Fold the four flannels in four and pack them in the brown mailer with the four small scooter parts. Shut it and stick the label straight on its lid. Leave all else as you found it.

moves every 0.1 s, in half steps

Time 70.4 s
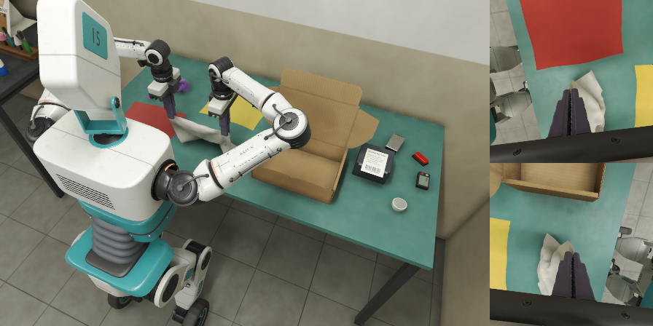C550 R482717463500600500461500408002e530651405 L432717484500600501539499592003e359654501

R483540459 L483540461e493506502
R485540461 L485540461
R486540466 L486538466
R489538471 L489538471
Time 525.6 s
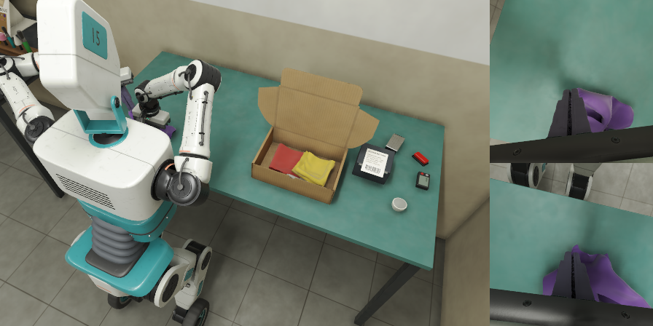C550 R412751485494600502406493533002e470645448 L383736520517598503597482518003e303669487

R508462500 L506476499
R510460500500498500500 L508476500500498500500
R513456505502488499500 L510474502500492502500
R519454507506476499500 L511470505501484502500e517476506
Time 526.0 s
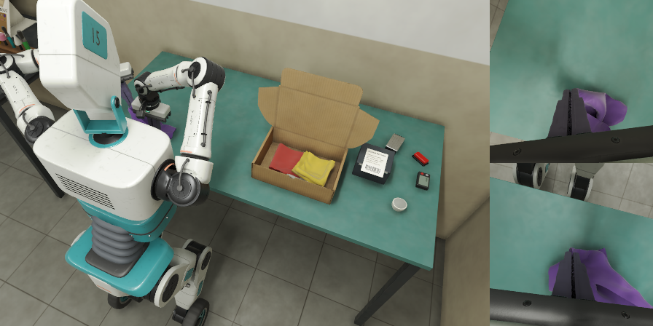C550 R414742485494600503405493530002e474641446 L385731520517599503596483520003e304667488

R524452510508470500500 L515466506501480502500
R530450511506470499500 L519464507501480502500
R536448515506472499500 L520464509501480504500
R541446518508470500500 L522462511501480504500
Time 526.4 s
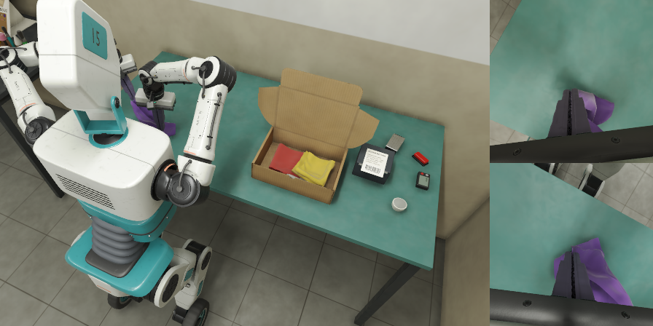C550 R420731487493599507401492508002e482638441 L389723521514599507593485535003e309661490

R545446519508470500500 L524460512501480502500
R544446521506470499500 L526458512501480502500
R546446521506472499500 L526458512503480503500
R548446522506472499500 L528460513503480503500
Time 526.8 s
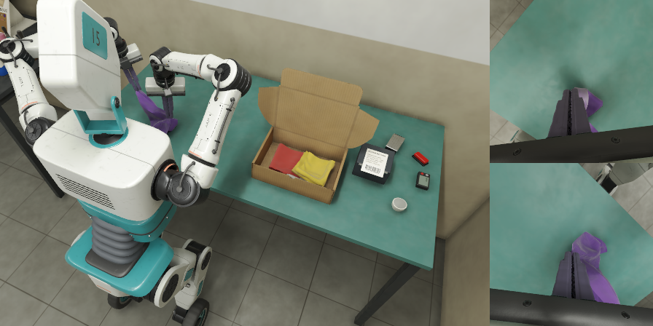C550 R430719492491599511401492485002e492637436 L394714524510599510587486548003e317656492

R548448524508470500500 L528460513501480502500e542466506
R546452523508470500500 L528462513501480502500
R544456523509470498500 L526464512501482504500
R542458522509470498500 L526464510501482502500
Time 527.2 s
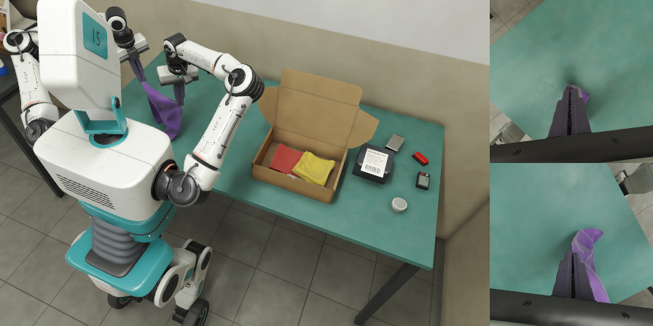C550 R440708497488598515407494463002e500638432 L400705527506599512579488560003e326649494

R542460522509472498500 L526466510502480499500
R543460525509472496500 L528466511503480497500
R547460528512470495500 L530466511503480495500
R549460528512470495500 L534464512503480495500
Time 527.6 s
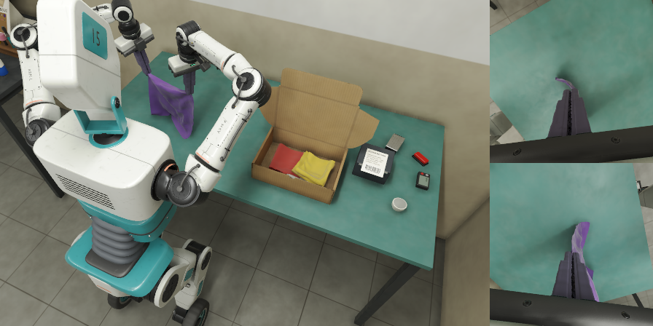C550 R450699502487597519418500443002e505639430 L406698529506599515569485571003e333645494

R552460531512472495500e515500489 L534464512503482495500
R552460533514472495500e513500491 L534464512503482495500
R550460531514470495500 L534466512503480495500
R548464530512470495500 L534466512503480495500
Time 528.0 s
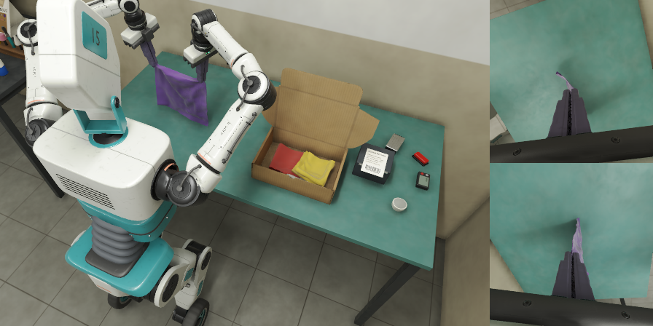C550 R461691509485596525433509427002e508640428 L414690532507598518557481580003e341641494

R544468529512470495500 L532468512503482495500e533480491
R539470526512470495500 L528472511503482495500e529480490
R534474522514472495500 L525476508503480495500
R528478519514472495500 L519482507503480495500
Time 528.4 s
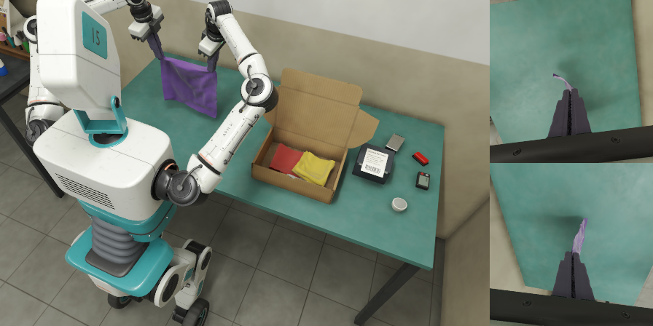C550 R470684515482594530451518415002e510642428 L420684534508597521544478587003e348637492

R519484515512472495500 L513488507503482495500
R512490511512472495500 L509492504503482495500
R505496505507482498500 L503496503503488497500
L502498500
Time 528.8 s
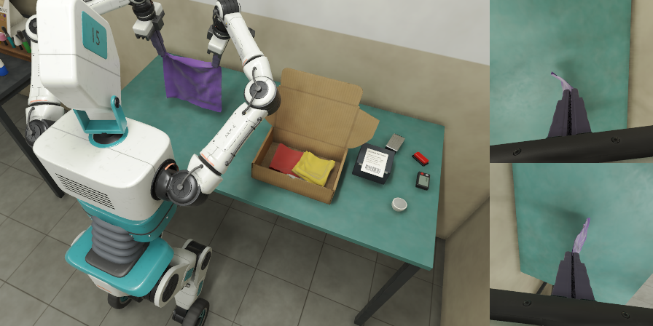C550 R473682517479592533468526409002e512644428 L422682535508597524532474591003e349636491

hold
hold
hold
hold
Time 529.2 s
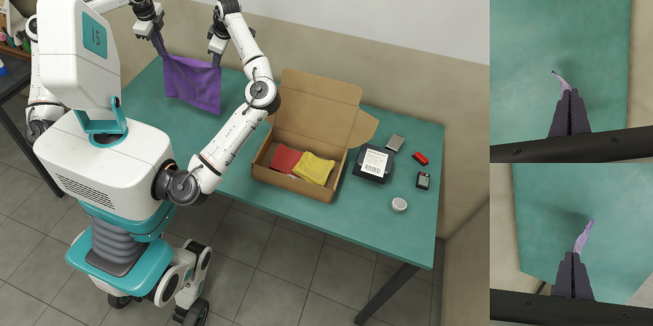C550 R473682517479592533468526409002e512644428 L422682535509597524532474591003e349636491

hold
hold
hold
hold
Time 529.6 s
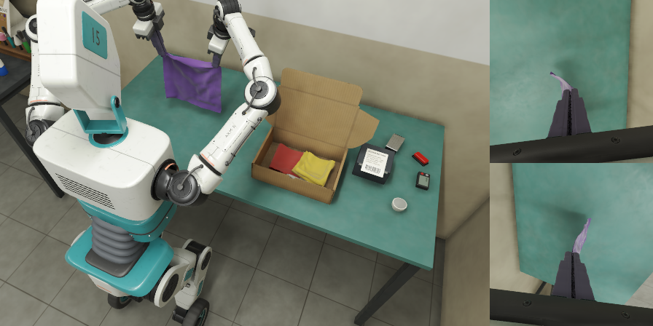C550 R473682517479592533468526409002e512644428 L422682535508597524532474591003e349636491

hold
hold
hold
hold
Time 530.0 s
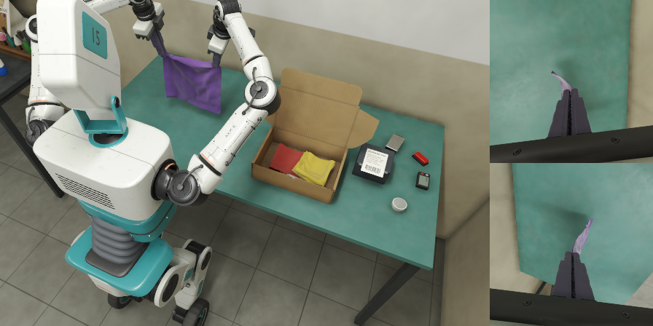C550 R473682517479592533468526409002e512644428 L422682535508597524532474591003e349636491

hold
hold
hold
hold
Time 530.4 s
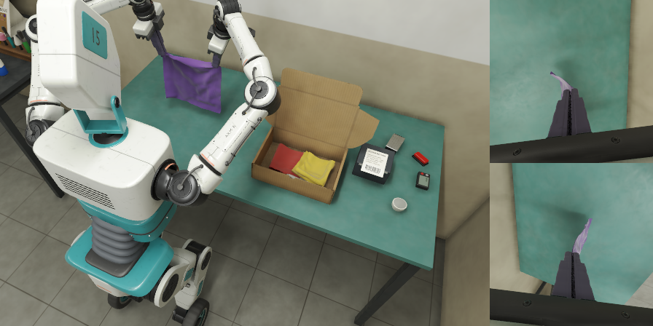C550 R473682517479592533468526409002e512644428 L422682535509597524532474591003e349636491

hold
R502516500 L498522500
R504530499 L498546500
R504536499 L498554501
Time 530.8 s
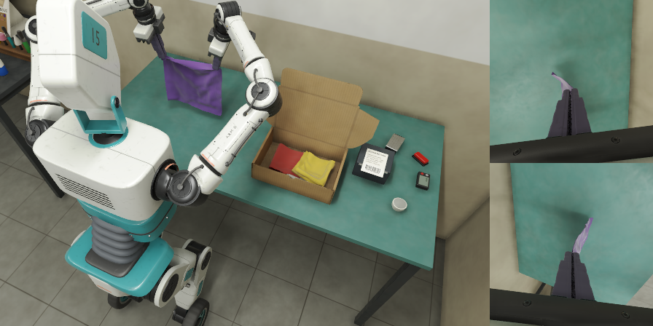C550 R473685517479592533468526409002e513645427 L422686535508597525532474591003e348638493

R504532499 L500548502e488512507
R505528497 L500542500e491508504
R502526499 L498538500
R500524498 L498532500
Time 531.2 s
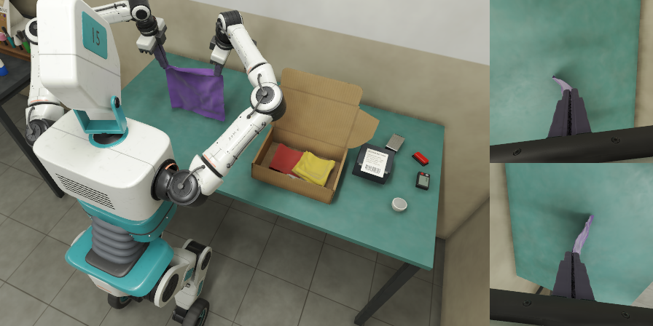C550 R474691517479592533468526409002e516648427 L422696535508597525532474591003e346640494

R500520498 L500524500
R499516496 L499518496
R498512489 L496514489498500500500
R494510480498500501500 L492510482498500501500
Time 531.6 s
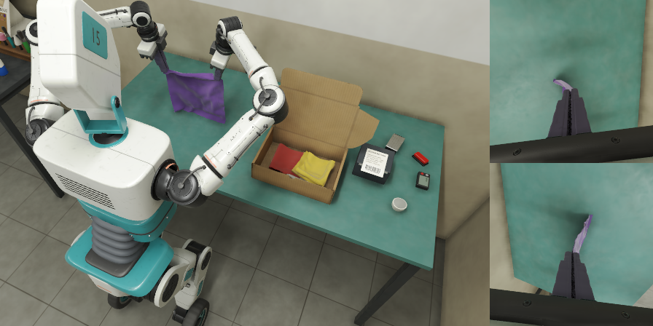C550 R474695515479592533468526409002e517649426 L422701534509597524532475591003e344642495

R490508473 L491508475498500501500
R487508468498500501500 L489506469498500501500
R488508466e511492480 L488506466
R488510464496498501500 L488508466498500501500
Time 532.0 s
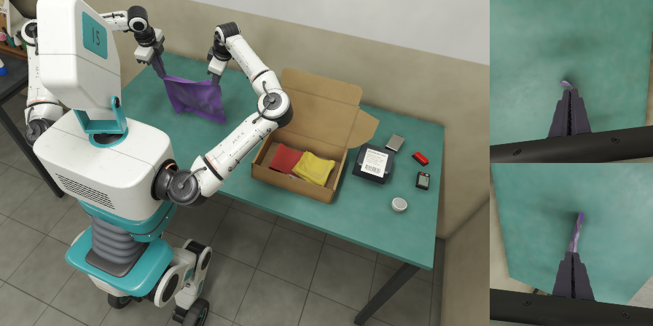C550 R472697509478592532467524409002e520649422 L419702528508597523532476591003e341642494

R488510464 L488508466496500501500e485494492
R488512466 L489510469
R487512468496500501500 L489512469496500501500
R489514469 L489514469496500501500
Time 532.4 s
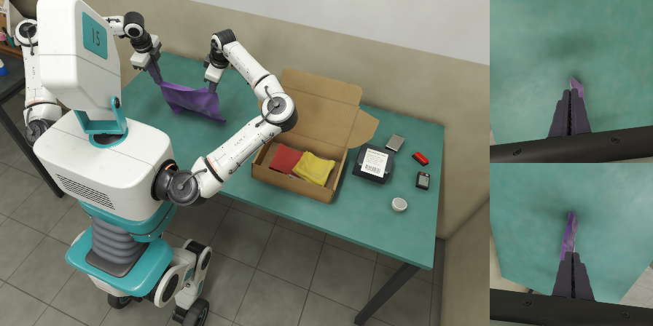C550 R469700501478593530467522408002e523649418 L417705521507598521533478592003e338641493

R489516467496500501500 L489514469496500501500
R488516466496500501500 L489514467496500501500
R488516466 L489516467
R488518464496500501500 L487516468496500501500
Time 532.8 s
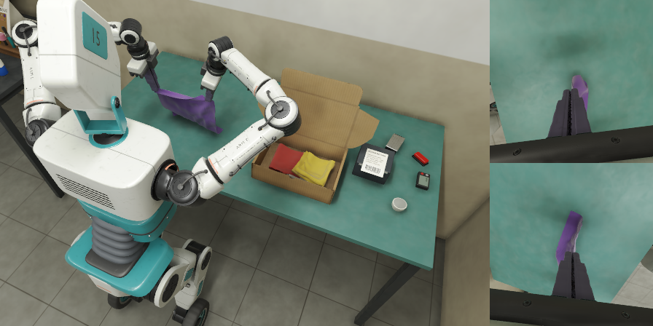C550 R466703494477593528467519408002e525650415 L414708514507598518533481592003e335642493

R488518462496500501500 L488516466e491496496
R486518462495498503500 L488518464495500503500
R486518462495498503500 L486518462493500502500
R485520459493500502500 L486518462493500502500
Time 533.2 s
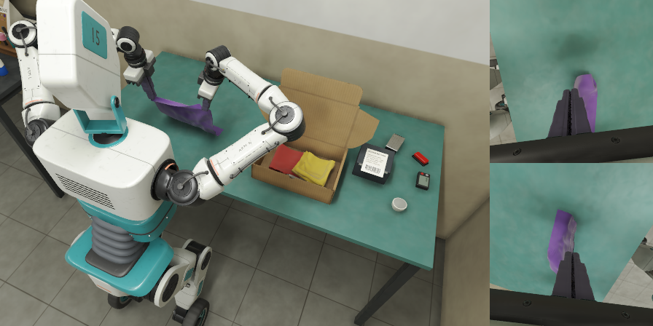C550 R464707486476594525467516407002e527651411 L411712506505599515533484593003e333642493

R484520457493500502500e506498485 L486518462493500502500
R485520457493500502500 L487518460
R485520457494500501500 L487518460493500502500
R485518461494500501500 L486518464493500502500
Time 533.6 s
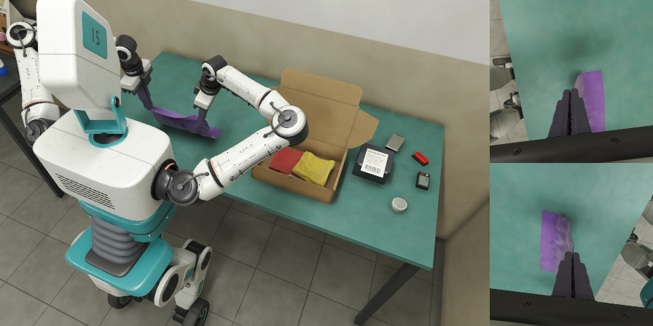C550 R460712476475595520467511406002e529651408 L409716497504599511533488594003e331643493

R486518464493500502500 L486518466493500502500e495500497
R488518466 L487518468
R489518467495498503500 L491516469496500501500
R491516469 L490516471493500502500
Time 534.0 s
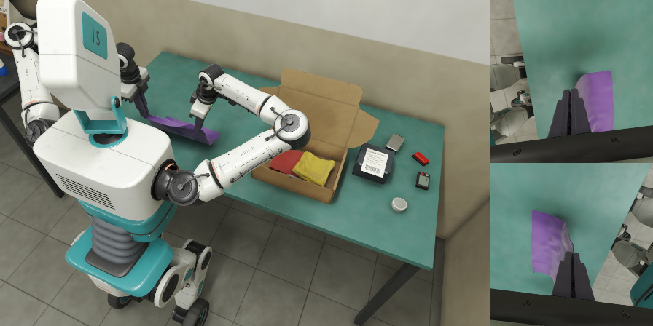C550 R458715469473595517467507406002e530653406 L406719490503600508533492594003e330643492

R490516471496500501500 L490516471
R490516473494500501500 L490516473496500501500
R490516473493500502500 L490516475496500501500
R490516473 L491516475495500503500
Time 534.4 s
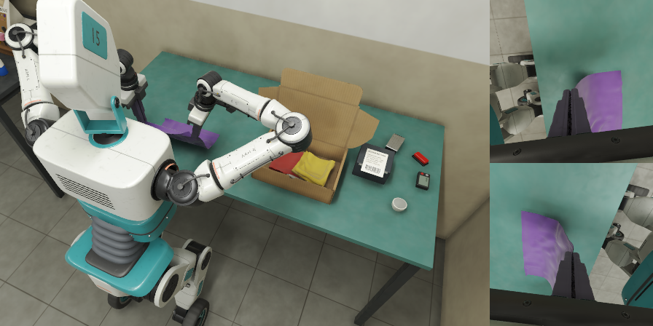C550 R455719463472595513467503406002e531654405 L404723484502600504534496594003e329645493

R491516475496500501500 L491516475495500503500
R491516477496500501500e501498496 L493514478496500501500
R493514480495500503500 L493514480496500501500
R497506487 L495508488
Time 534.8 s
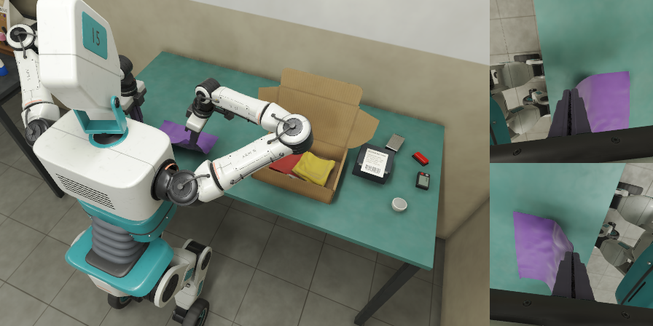C550 R453722458471595511467501406002e532655404 L402726479500600501534499594003e330646493

R499502496 L499504496
hold
hold
hold
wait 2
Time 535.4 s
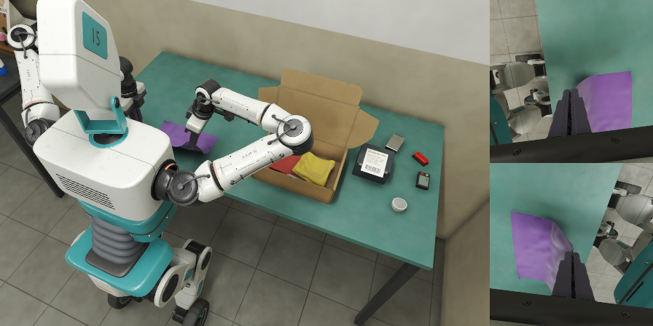C550 R453723457470595510467500406002e532655404 L402727479500600500534500594003e330646494

R505506514494502499500 L503506513496500501500e503502503
R510512525488506497500 L509512525491500502500e508508508
R513516532484508498500 L511514531489498504500
R513516532486508499500 L513514532489498504500
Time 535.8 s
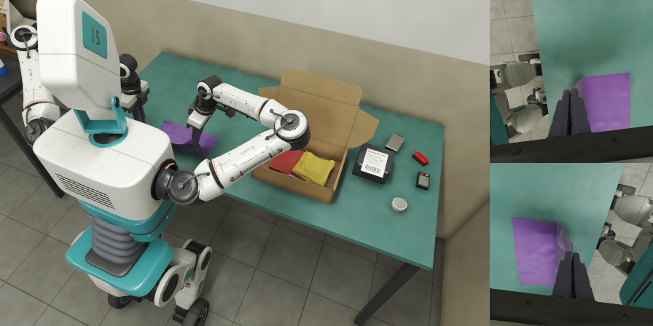C550 R455725462472596504463493407002e530655409 L403729483498600495533505594003e331647495

R511514531486506497500 L511514529491500504500
R511514531486506497500 L511514529491500504500
R512514534486508497500 L511512531489500504500
R514514534486506499500 L511512531489500504500
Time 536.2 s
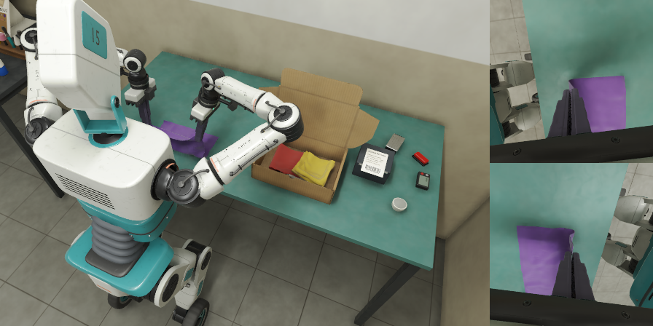C550 R458728469474596495458484411002e527656417 L406732490495599486533514593003e335652498

R514514536486506499500 L513512532489500504500
R514512536484506496500 L513512532488500505500
R512514534484506496500 L511514529486500505500
R512516534486506497500 L510514527487500503500e529514509
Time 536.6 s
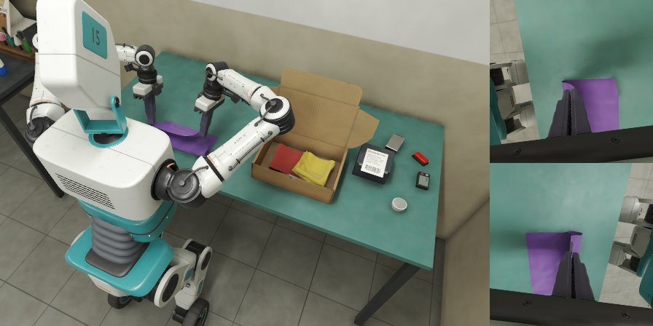C550 R461731476475596485454474415002e522659426 L409734496492597477532525591003e341656501

R513518532486506497500 L510516527489500504500
R513520530486506497500 L510518527489500504500
R511524529488506497500e471512536 L509520525488500505500
R510528527488506497500 L509520523488500505500
